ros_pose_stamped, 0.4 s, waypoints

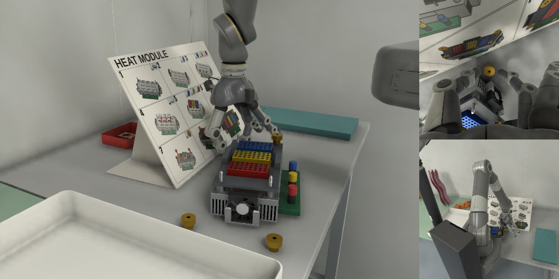R 497 100 36, 0 0 -100, -9 -100 0, 36, tips 0 -31 176, 30 122 159, 0 29 178, -30 124 157. Base. Camera -67 699 361, 69 -64 -35, -68 -73 0
pose: {position: {x: 0.4974, y: 0.0998, z: 0.0363}, orientation: {x: 0.999, y: -0.048, z: -0.002, w: 0.001}}
gripper: {position: 0.0364}
thumb: {thumb_x: 0.0000, thumb_y: -0.0308, thumb_z: 0.1758}
index: {index_x: 0.0303, index_y: 0.1225, index_z: 0.1590}
middle: {middle_x: 0.0000, middle_y: 0.0289, middle_z: 0.1784}
ring: {ring_x: -0.0303, ring_y: 0.1244, ring_z: 0.1573}
base: {forward: 0.0000, left: 0.0000, turn_left: 0.000}

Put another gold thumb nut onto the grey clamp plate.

pose: {position: {x: 0.4978, y: 0.0997, z: 0.0253}, orientation: {x: 0.999, y: -0.048, z: 0.000, w: 0.001}}
gripper: {position: 0.0365}
thumb: {thumb_x: 0.0000, thumb_y: -0.0307, thumb_z: 0.1757}
index: {index_x: 0.0303, index_y: 0.1254, index_z: 0.1562}
middle: {middle_x: 0.0000, middle_y: 0.0289, middle_z: 0.1783}
ring: {ring_x: -0.0303, ring_y: 0.1240, ring_z: 0.1577}
base: {forward: 0.0000, left: 0.0002, turn_left: 0.000}
